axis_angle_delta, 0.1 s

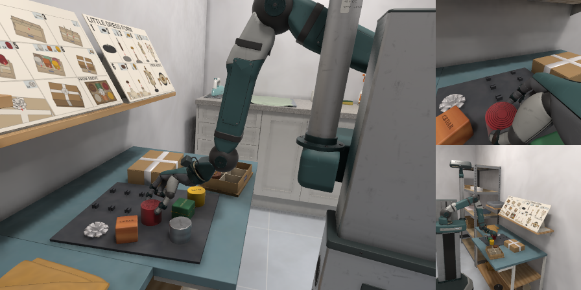R -53 565 57, -54 35 -77, 54 84 0, 33, tips 15 13 124, 15 78 125, 6 43 67. Base. Camera -603 188 439, 90 33 -30, 36 -93 6

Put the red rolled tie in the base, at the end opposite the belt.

position: 1.0 -0.1 2.2; rotation: 0.01 -0.01 -1.00 1.0; gripper: 1.8; thumb: 0.1 0.9 -0.1; index: 0.1 -0.9 -0.1; middle: 0.0 0.0 -0.2
base: 0.0 0.0 0.0
